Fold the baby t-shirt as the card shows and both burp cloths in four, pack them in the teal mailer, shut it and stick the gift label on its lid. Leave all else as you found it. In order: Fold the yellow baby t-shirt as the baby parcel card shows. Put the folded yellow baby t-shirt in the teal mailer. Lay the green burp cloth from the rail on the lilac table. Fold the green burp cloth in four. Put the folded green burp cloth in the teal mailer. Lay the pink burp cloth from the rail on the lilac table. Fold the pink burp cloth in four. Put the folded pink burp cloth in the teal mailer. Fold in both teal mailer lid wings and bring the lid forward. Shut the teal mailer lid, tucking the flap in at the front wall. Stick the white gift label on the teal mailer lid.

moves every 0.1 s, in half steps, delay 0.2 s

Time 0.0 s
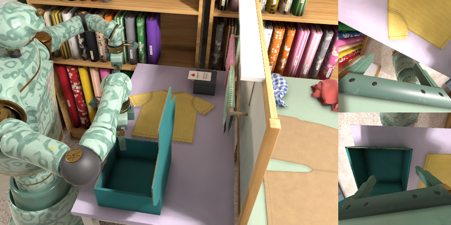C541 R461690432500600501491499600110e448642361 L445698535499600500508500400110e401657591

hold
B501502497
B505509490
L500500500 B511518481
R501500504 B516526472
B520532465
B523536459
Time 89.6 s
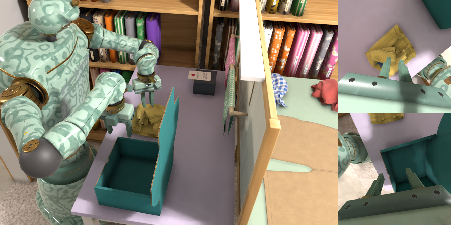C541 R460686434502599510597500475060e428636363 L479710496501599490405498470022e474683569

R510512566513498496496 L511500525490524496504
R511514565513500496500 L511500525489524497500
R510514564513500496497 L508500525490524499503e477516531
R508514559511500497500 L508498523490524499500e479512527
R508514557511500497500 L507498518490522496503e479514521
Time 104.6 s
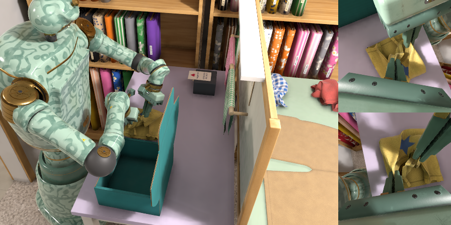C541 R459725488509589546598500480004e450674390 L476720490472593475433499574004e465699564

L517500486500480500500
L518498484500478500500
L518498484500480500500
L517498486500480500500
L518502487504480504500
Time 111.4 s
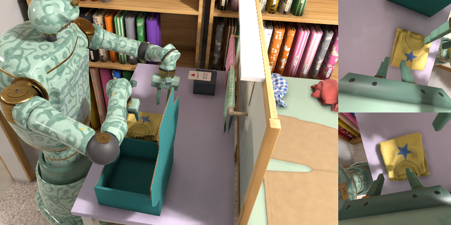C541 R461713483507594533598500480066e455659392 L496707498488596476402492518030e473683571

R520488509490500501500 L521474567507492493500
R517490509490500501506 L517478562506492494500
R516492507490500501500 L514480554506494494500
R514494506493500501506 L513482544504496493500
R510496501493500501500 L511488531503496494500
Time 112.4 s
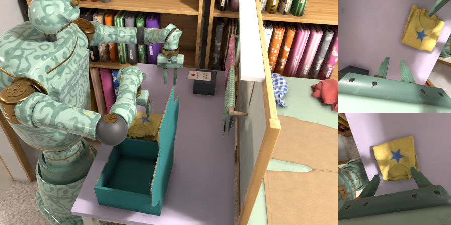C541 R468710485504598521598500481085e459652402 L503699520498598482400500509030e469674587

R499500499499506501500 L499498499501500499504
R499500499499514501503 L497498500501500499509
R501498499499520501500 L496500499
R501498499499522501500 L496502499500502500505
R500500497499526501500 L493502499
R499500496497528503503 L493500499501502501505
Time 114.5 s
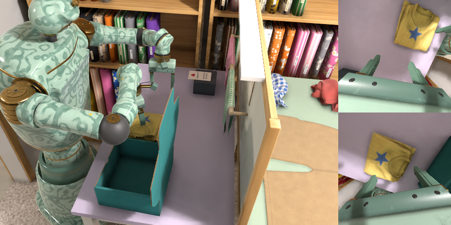C541 R469710481508600506535503406101e461655406 L493702517499599487401501514077e469675587

R500500494499536504503 L483506494500502500505
R499502496497536503500 L483506494500502500500
R499500499497536503500 L484504493503502500505
R499500499497534503500 L484506493
R500500497497534503500 L484506493501502499504
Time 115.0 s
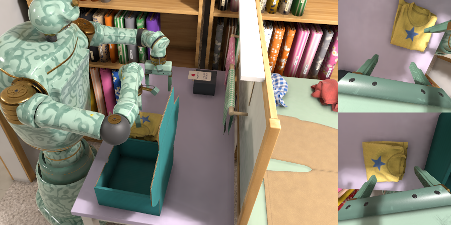C541 R469711480505600502502502400104e461657407 L489704516499599488401500515091e469676586

R500502497500534503500 L486508494
R500502500501534501500 L486506494500500500505
R500502500501534501500 L486506494501500501500
R500502500501536501500 L487506496501502501505
R500502500501538501500 L490506496
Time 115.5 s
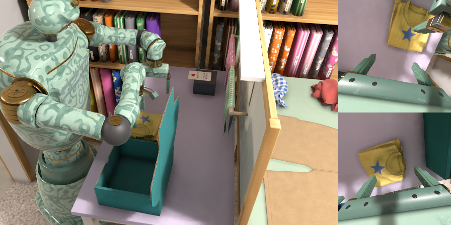C541 R470711480503600500471501404104e461660408 L485706514499599489401501516100e469676586

R500502500503538500500 L489506494
R500502500503536500500 L490506493
R500504500501538501500e494524500 L490506493501500499500
R500504500501538501500 L492508494
R499504501503538500500 L490508496
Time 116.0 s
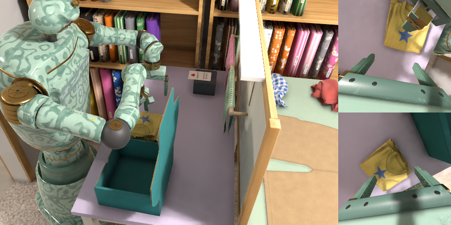C541 R470712480501600501441502419104e460664407 L483708513498599490401500517105e469677585

R500504500503538500500 L489508494
R500506500503538503500e497510497 L490506493
R500506500503538503500 L492508491
R500506500501536501500 L490508493e496516493
R500506500503536500500e497508497 L490508493e496516493
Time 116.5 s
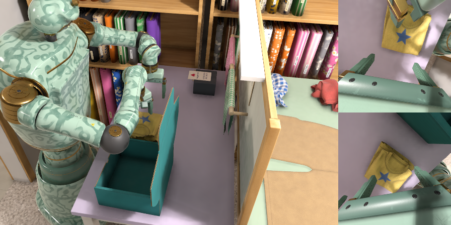C541 R470713480500600503417502445104e459668407 L481710511499600490401501517105e469679584

R500506500503536500500 L492510494
R500506500501534501500e500500497 L493510493
R501506501501534501500 L492510494
R501508501503532500500 L492510494
R500508500503532500500e497506497 L492512494
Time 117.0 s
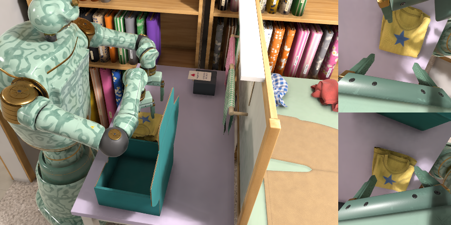C541 R470715480500600505403502474104e458670406 L479712509499600490401501517105e468682582

R500508500501530501500e499498496 L493512493
R500508500501528501500e500500497 L494512494
R497510500501524501500e497510497 L493512496
R499510499501522501500e496516499 L494512497
R500508500501522501500 L497512497
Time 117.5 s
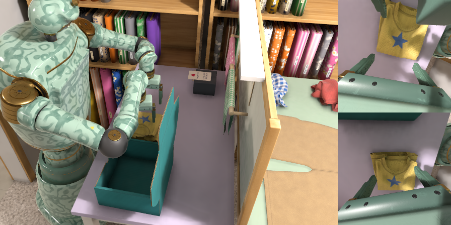C541 R471718480501600506400501502104e457672406 L477716508499600490401500517105e468685581

R500510500500520500500 L497514497
R499514501500512500500 L497516497
R499516501 L499520499
R500520500 L499522499
R499526499 L497526500
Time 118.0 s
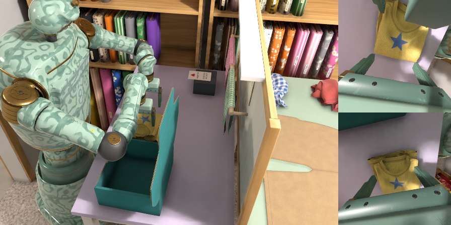C541 R471721480501600507401500517104e456675406 L476720507499600490401500517105e466688580

R499528499 L497526500
R499524501 L499524499
R499518501 L499516499
R497512500 L499510499
hold
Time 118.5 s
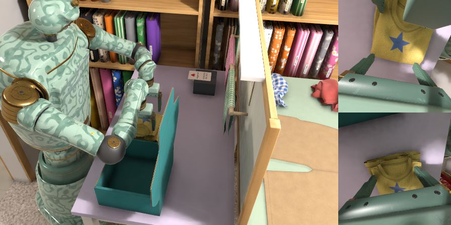C541 R471727480501600507401500517104e455679406 L476726507499600490401500517105e463693580

R500500500 L500502500
hold
R500500500
hold
L499500499
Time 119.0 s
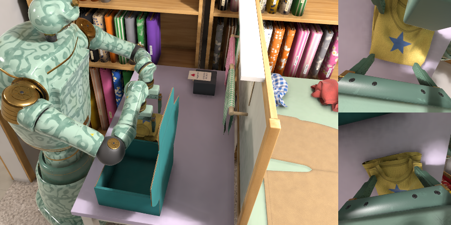C541 R471729480501600507401500517104e455680406 L476727507499599490401500517105e462694580

R500504500 L499504499
R499506501 L500506500
R499506501 L499506501
R499506501 L499504501
R500506500 L499504499
R500506500 L499506499
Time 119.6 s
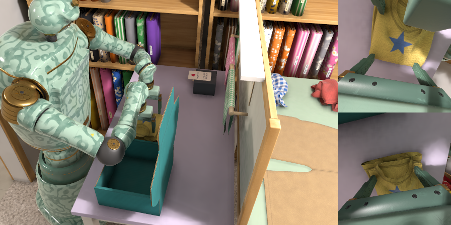C541 R471730480501600507401500517104e454680406 L476729507499599490401501517105e461695580

R499504499 L499506499
R497506500 L500506500
R499506501 L500506500
R499506501 L499506499
R500504500 L499506499
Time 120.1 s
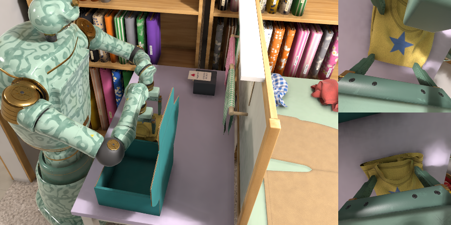C541 R471732480501600507401500517104e454681406 L476730506499599490401500517105e461696580

R500504500 L500506500
R500504500 L500506500
hold
hold
hold
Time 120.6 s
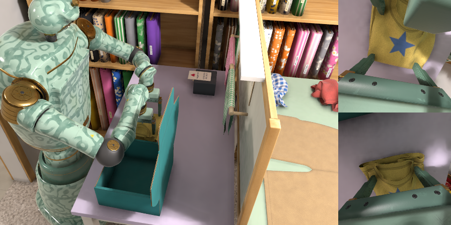C541 R471733480501600507401500517104e454682406 L476732506499599490401500517105e460697579

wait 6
R500502500
R500504500 L500504500
R499504501 L499506499
R499504501 L499506499
L500506500
L500506500
R499504499 L500506500
